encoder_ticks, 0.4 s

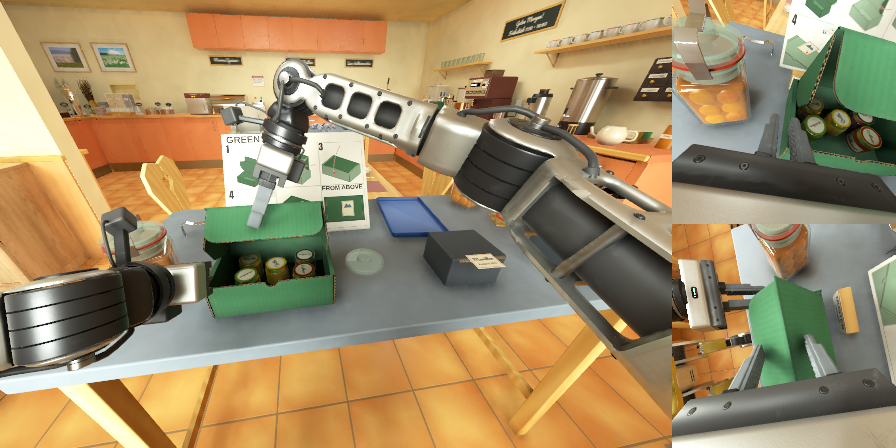R joints 105 10 -84 60 -64 86 -33, 513 38 1004, -5 43 -90, 100 -5 -8, 56. L joints 87 53 -89 136 -150 82 84, 476 152 918, 85 -5 -53, -6 -100 0, 15. Torso joints 284. Base. Head -12 29. Camera 128 -19 1184, 85 -19 -49, -21 -98 0
3242,2167,1092,2732,1324,3029,1675,56,3033,2646,1040,3594,342,2976,3002,15,284,0,0,2048,1908,2380

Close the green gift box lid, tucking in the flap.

3253,2247,1058,2953,1204,2888,1761,52,3010,2649,1028,3588,311,2962,3007,15,284,0,0,2048,1909,2380
